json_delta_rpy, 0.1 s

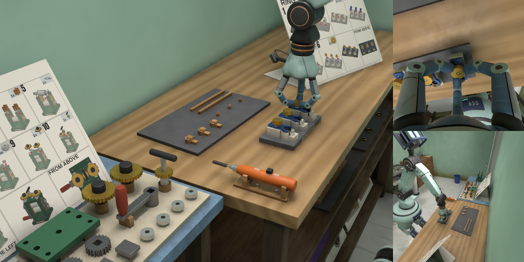R 392 -20 47, 1 0 -100, -71 -70 -1, 19, tips 0 -18 132, 13 10 131, -16 6 131. Base. Camera -15 1125 584, 48 -75 -46, -85 -53 -2

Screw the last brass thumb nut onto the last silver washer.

{"arm": {"position": {"x": -0.2, "y": -0.3, "z": -0.2}, "rotation": {"roll": 0.0, "pitch": 0.0, "yaw": 0.2}, "grip": 0.03, "thumb": {"thumb_x": 0.0, "thumb_y": -2.1, "thumb_z": 1.1}, "index": {"index_x": 2.3, "index_y": 0.8, "index_z": 2.4}, "middle": {"middle_x": -1.8, "middle_y": 1.8, "middle_z": 1.9}}}
